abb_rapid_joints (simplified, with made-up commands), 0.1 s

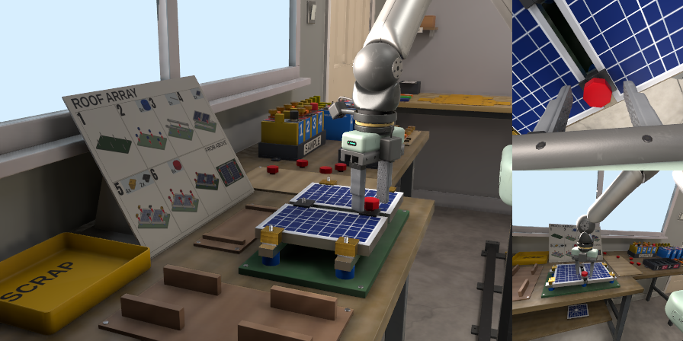R joints 66 35 32 111 -27 42 -83, 404 -313 907, 0 0 -100, -90 43 0, 56. Torso joints 532. Base. Camera 1302 -129 1197, -88 -39 -26, -40 92 -1
MoveAbsJ [65.9,34.8,31.8,110.9,-27.0,41.8,-82.6], v10, fine, tool0;
g_MoveTo 56.4;
Set_torso [531.9];
Set_base [0.0,0.0,0.0];

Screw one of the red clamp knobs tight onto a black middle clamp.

MoveAbsJ [71.3,37.1,39.2,110.9,-33.6,43.7,-106.8], v300, fine, tool0;
Set_base [0.2,0.0,0.0];
